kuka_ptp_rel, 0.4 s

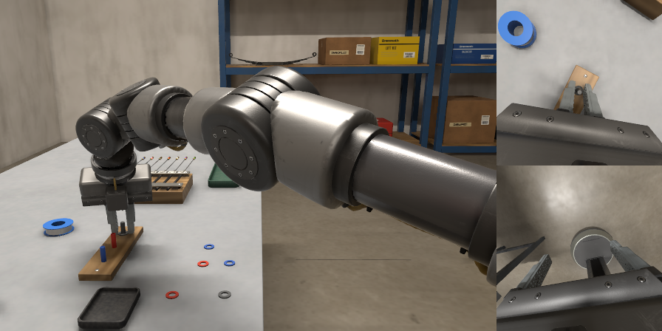R joints 147 -14 -126 88 -35 56 -158, 451 68 984, 0 0 -100, 0 -100 0, 110. L joints -63 130 3 28 -22 59 124, 577 801 878, 36 10 -93, 26 -97 0, 17. Torso joints 534. Camera -122 555 1175, 97 3 -26, 3 -100 -1

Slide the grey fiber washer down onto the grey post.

R: PTP_REL {A1 0.04, A2 -0.01, A3 0.01, A4 -0.02, A5 -0.02, A6 0.05, A7 0.02}
L: PTP_REL {A1 -0.60, A2 -0.02, A3 0.94, A4 -0.71, A5 -1.19, A6 0.14, A7 -1.15}
L: GRIP(30.6)
